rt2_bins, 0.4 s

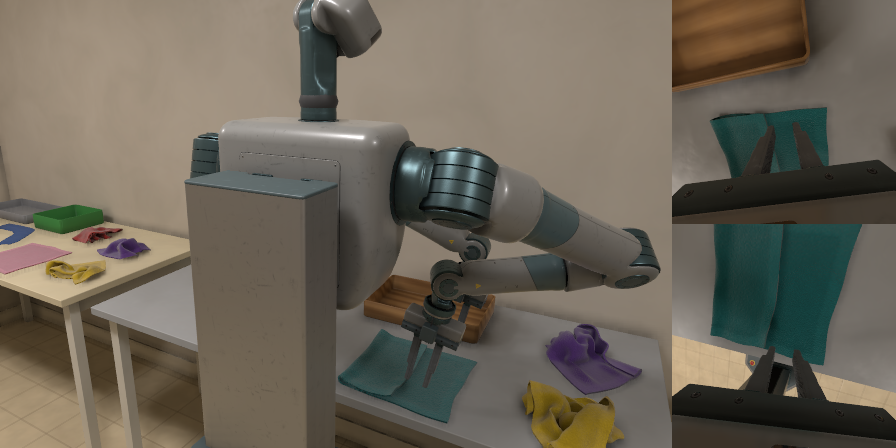R 288 -132 877, 0 20 -98, 1 -98 -20, 33. L 520 -137 877, 0 20 -98, -4 -98 -20, 33. Base. Camera -666 -418 1532, 85 45 -28, 47 -88 1

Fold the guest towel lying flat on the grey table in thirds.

0 127 90 115 113 128 128 184 124 90 114 113 128 126 184 128 128 128
